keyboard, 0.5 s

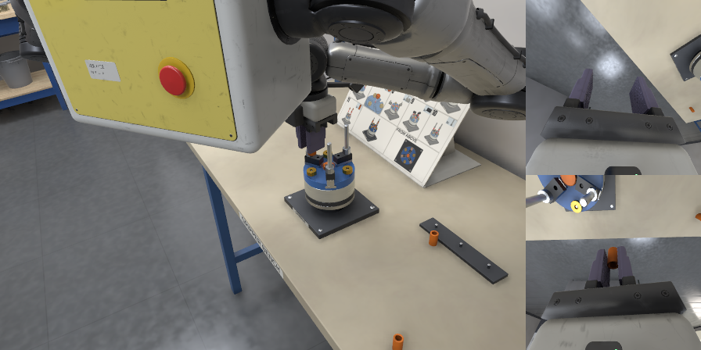R 46 437 716, 0 100 0, 57 0 -82, 16. L -204 469 975, 0 100 0, 88 0 -47, 60. Base. Camera 698, -7 58 82, 99 11 0

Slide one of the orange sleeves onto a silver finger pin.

R> d47 r3 w68 q19 x16
